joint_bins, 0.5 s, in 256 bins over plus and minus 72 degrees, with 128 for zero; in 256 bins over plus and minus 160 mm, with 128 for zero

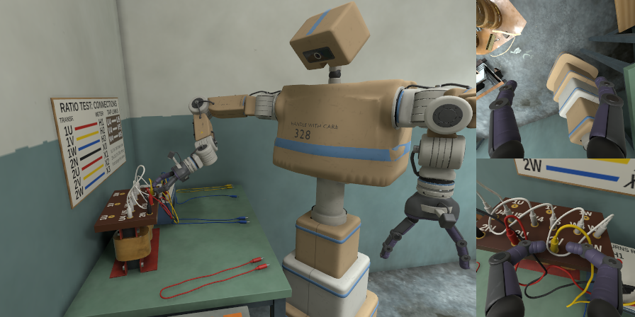R joints 99 67 -148 123 30 -69 -174, 468 -453 210, 83 -34 -45, -36 -93 3, 28, tips 0 -22 130, 0 23 131. L joints 102 61 -104 142 -83 0 -71, 251 331 182, -1 0 -100, 47 -88 0, 126, tips 0 75 146, 0 -74 147. Torso joints 533. Base. Camera 880 400 531, -69 -69 -23, -70 71 -3

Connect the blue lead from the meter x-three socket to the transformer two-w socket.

135 166 154 147 85 146 145 52 128 128 128 128 128 128 128 128 128 128 128 128 128 255 128 128 128 128 128 128 128 128 128 128
